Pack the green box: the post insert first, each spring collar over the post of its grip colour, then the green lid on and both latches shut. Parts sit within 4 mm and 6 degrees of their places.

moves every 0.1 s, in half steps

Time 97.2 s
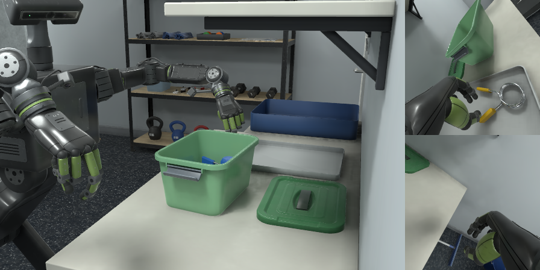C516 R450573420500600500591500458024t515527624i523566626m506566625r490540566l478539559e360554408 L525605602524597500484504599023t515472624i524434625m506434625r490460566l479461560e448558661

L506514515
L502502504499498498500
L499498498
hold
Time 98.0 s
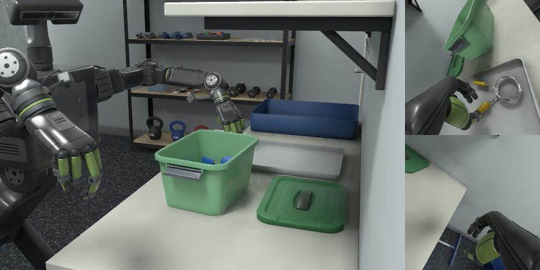C516 R450573420500600500591500458024t515527624i523566626m506566625r490540566l478539559e360554408 L526611604526597501480504598023t515472624i524434625m506434625r490460566l479461560e446558662

L498536501
L498534501
L497526499
L497514499
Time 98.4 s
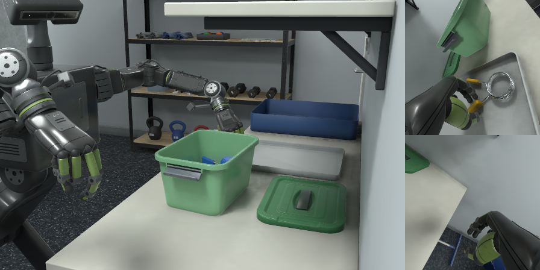C516 R450573420500600500591500458024t515527624i523566626m506566625r490540566l478539559e360554408 L525618604526597501480504598023t515472624i524434625m506434625r490460566l479461560e447559662

hold
hold
Lt500495500i500505500m500505500
L500498500501500502500
Li500505500
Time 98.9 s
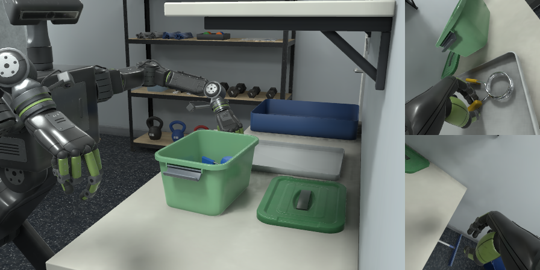C516 R450573420500600500591500458024t515527624i523566626m506566625r490540566l478539559e360554408 L525618604525597501480504598015t515468624i524438625m506438625r490460566l479461560e447559662

L500498500500500500500t500496500i500505500m500505500
Lt500496500i500505500m500505500
Lt500496500i500505500m500505500
Lt500501500i500501500m500505500
